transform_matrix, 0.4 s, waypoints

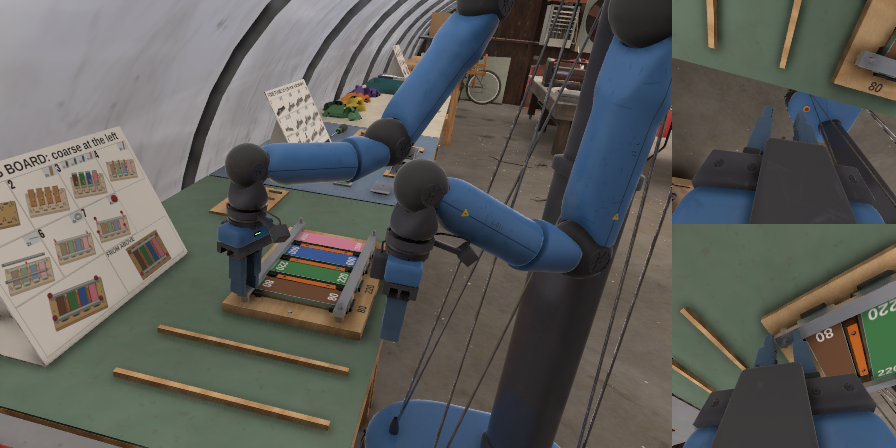R 592 -11 54, 0 0 -100, -75 -66 0, 26. L 401 215 95, 6 0 -100, -45 -89 -2, 32. Base. Camera 713 822 530, -30 -87 -38, -95 29 9
right matrix: 0.659 -0.752 0.002 0.592 -0.752 -0.659 0.001 -0.011 0.001 -0.002 -1.000 0.054; gripper: 0.026
left matrix: 0.894 -0.445 0.055 0.401 -0.446 -0.895 -0.002 0.215 0.051 -0.023 -0.998 0.095; gripper: 0.032
base: 0.000 0.000 0.000

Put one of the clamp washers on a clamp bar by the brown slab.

right matrix: 0.657 -0.754 0.001 0.588 -0.754 -0.657 0.002 -0.026 0.000 -0.002 -1.000 0.079; gripper: 0.032
left matrix: 0.924 -0.379 0.055 0.402 -0.380 -0.925 0.002 0.240 0.050 -0.023 -0.998 0.094
base: 0.000 0.000 0.001
